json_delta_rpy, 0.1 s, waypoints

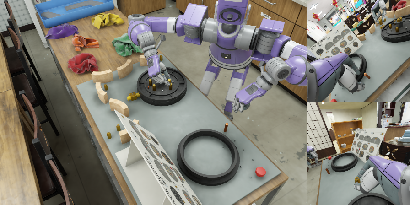R 464 -174 166, -10 64 -77, 99 15 -1, 4, tips 14 32 124, 16 58 126, 7 45 63, -10 43 56. L 482 168 147, 0 0 -100, -70 71 0, 15, tips 15 -26 125, 16 -68 125, 7 -43 74, -10 -40 66. Base. Camera 1279 183 967, -60 -33 -73, -44 90 -4

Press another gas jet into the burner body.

{"right": {"position": {"x": -0.4, "y": 0.1, "z": 1.3}, "rotation": {"roll": -0.2, "pitch": -0.1, "yaw": 0.3}, "grip": 0.00, "thumb": {"thumb_x": 3.2, "thumb_y": 26.5, "thumb_z": -10.7}, "index": {"index_x": 5.6, "index_y": -27.7, "index_z": -13.3}, "middle": {"middle_x": 0.0, "middle_y": 0.1, "middle_z": 0.0}, "ring": {"ring_x": 0.0, "ring_y": -0.9, "ring_z": -0.1}}, "left": {"position": {"x": -0.1, "y": -0.8, "z": 0.2}, "rotation": {"roll": -0.1, "pitch": 0.1, "yaw": -0.1}, "thumb": {"thumb_x": 0.1, "thumb_y": 1.5, "thumb_z": -0.8}, "index": {"index_x": -0.1, "index_y": 0.3, "index_z": 0.0}, "middle": {"middle_x": -0.1, "middle_y": -0.5, "middle_z": 0.1}, "ring": {"ring_x": 0.0, "ring_y": -0.5, "ring_z": -1.3}}, "base": {"forward": 10.2, "left": 20.4, "turn_left": -7.3}}
